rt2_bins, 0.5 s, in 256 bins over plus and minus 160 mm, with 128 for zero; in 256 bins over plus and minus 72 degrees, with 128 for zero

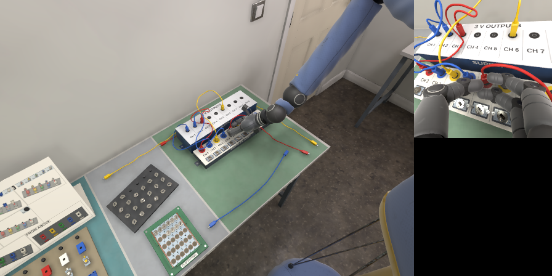R 553 -605 58, 66 -18 -72, -48 -85 -22, 0, tips 0 -11 159, 15 16 162, -15 0 156. Base. Camera 494 119 921, 15 -60 -79, -98 -20 -4

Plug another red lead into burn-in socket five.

0 128 128 124 128 128 128 255 128 128 128 128 128 128 128 128 128 128 128 128
